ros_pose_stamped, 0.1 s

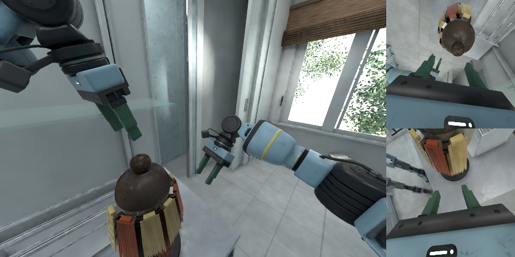R 591 -75 277, -25 54 -81, 91 42 0, 53. L 482 121 505, 23 -21 -95, 68 73 0, 72. Base. Camera 211 -7 601, 94 -7 -34, -7 -100 0
right_pose: {position: {x: 0.5905, y: -0.0749, z: 0.2775}, orientation: {x: -0.514, y: -0.800, z: -0.166, w: 0.263}}
right_gripper: {position: 0.0528}
left_pose: {position: {x: 0.4819, y: 0.1208, z: 0.5045}, orientation: {x: 0.360, y: 0.919, z: -0.059, w: 0.147}}
left_gripper: {position: 0.0722}
base: {forward: 0.0000, left: 0.0000, turn_left: 0.000}

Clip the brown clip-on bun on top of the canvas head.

finished: true
